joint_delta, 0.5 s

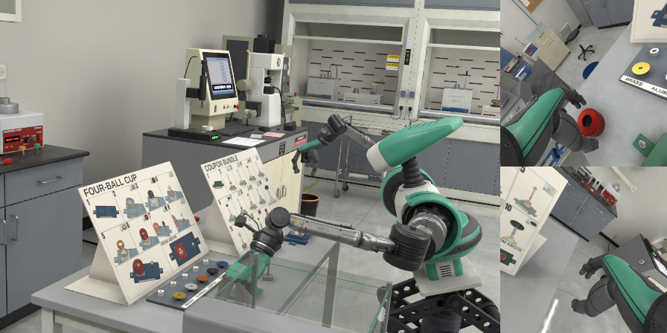R joints -16 107 73 122 87 -96 65, 482 -288 172, 0 1 -100, 94 -35 0, 50, tips 15 14 125, 24 80 126, 6 80 126, -10 40 66, -21 39 60. L joints 123 75 -94 66 62 -75 45, 585 660 38, -1 1 -100, -58 -82 0, 72, tips 15 -3 125, 24 -90 126, 6 -90 126, -10 -40 66, -22 -39 60. Torso joints 103. Base. Camera 433 1820 612, 12 -97 -20, -99 -14 7

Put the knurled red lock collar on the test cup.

R500500500500500500500501t500500500i500499500m500500500r500500500l500500500 L481508497511500518513501t500500500i500500500m500500500r500501500l500500499 B500500500
